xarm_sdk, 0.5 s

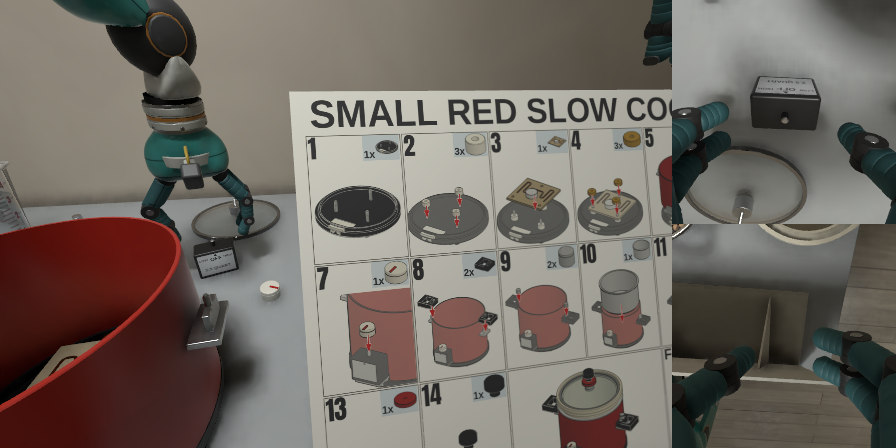R 442 -373 300, -1 0 -100, 13 -99 0, 40, tips 0 -29 145, 12 28 146, -12 28 146. L 557 129 79, 13 4 -99, -30 95 0, 76, tips 0 47 145, 12 -46 147, -12 -46 147. Base. Head -8 29. Camera 198 -12 272, 87 -12 -48, -14 -99 0
right.set_servo_cartesian([442.5, -372.8, 300.4, -180.0, 0.4, 7.3])
right.set_gripper_position(268)
right.move_thumb(0.0, -28.8, 145.2)
right.move_index(11.5, 27.9, 146.4)
right.move_middle(-11.5, 28.2, 146.3)
left.set_servo_cartesian([557.4, 128.7, 78.9, 179.9, 7.7, -162.6])
left.set_gripper_position(513)
left.move_thumb(0.0, 47.1, 145.2)
left.move_index(11.5, -46.0, 146.9)
left.move_middle(-11.5, -46.1, 146.8)
base.move(0.0, 0.0, 0.0)
head.move(-7.9, 28.9)

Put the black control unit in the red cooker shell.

right.set_servo_cartesian([442.3, -372.8, 300.7, -180.0, 0.4, 7.3])
right.set_gripper_position(269)
right.move_thumb(0.0, -28.9, 145.2)
right.move_index(11.5, 28.0, 146.3)
right.move_middle(-11.5, 28.3, 146.2)
left.set_servo_cartesian([556.8, 129.7, 46.3, 179.9, 7.8, -162.6])
left.set_gripper_position(512)
left.move_thumb(0.0, 47.2, 145.2)
left.move_index(11.5, -46.4, 146.9)
left.move_middle(-11.5, -46.4, 146.8)
base.move(0.0, 0.1, 0.0)
